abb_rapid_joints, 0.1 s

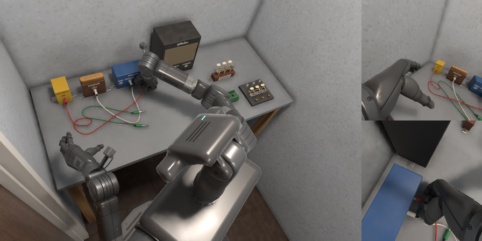R joints 37 44 -29 90 39 -100 145, 516 -382 850, 48 31 -82, -41 -75 -52, 0, tips 18 36 105, 19 55 107, 6 46 63, -10 43 56, -22 42 51. L joints 5 6 -33 134 -16 -68 73, 423 14 977, 48 -63 -60, -87 -44 -23, 96, tips 15 12 123, 21 -106 124, 4 -106 125, -13 -107 122, -28 -104 102. Torso joints 310. Base. Camera 13 231 1854, 20 -50 -85, -79 -59 16
T_ROB_R: MoveAbsJ [36.7,44.4,-28.6,90.2,39.2,-99.8,145.5], vmax, fine, tool0;
T_ROB_R: g_MoveTo 0.0;
T_ROB_R: Set_thumb [17.8,35.8,105.5];
T_ROB_R: Set_index [19.0,55.0,107.3];
T_ROB_R: Set_middle [6.1,45.6,62.6];
T_ROB_R: Set_ring [-9.9,42.9,55.9];
T_ROB_R: Set_little [-21.7,41.6,50.7];
T_ROB_L: MoveAbsJ [5.0,5.9,-32.8,134.4,-15.5,-67.6,73.2], vmax, fine, tool0;
T_ROB_L: g_MoveTo 96.0;
T_ROB_L: Set_thumb [15.1,12.0,123.1];
T_ROB_L: Set_index [21.1,-105.7,124.2];
T_ROB_L: Set_middle [4.0,-106.2,125.3];
T_ROB_L: Set_ring [-12.5,-106.8,121.6];
T_ROB_L: Set_little [-28.2,-104.4,102.2];
Set_torso [310.0];
Set_base [0.0,0.0,0.0];

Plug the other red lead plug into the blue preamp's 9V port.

T_ROB_R: MoveAbsJ [37.0,44.2,-28.5,89.7,39.1,-99.9,145.6], vmax, fine, tool0;
T_ROB_R: Set_thumb [20.8,53.9,94.5];
T_ROB_R: Set_index [22.2,38.6,95.4];
T_ROB_R: Set_middle [6.1,45.2,62.9];
T_ROB_R: Set_ring [-10.0,43.1,55.8];
T_ROB_R: Set_little [-21.0,40.8,51.2];
Set_base [0.1,-0.1,0.0];
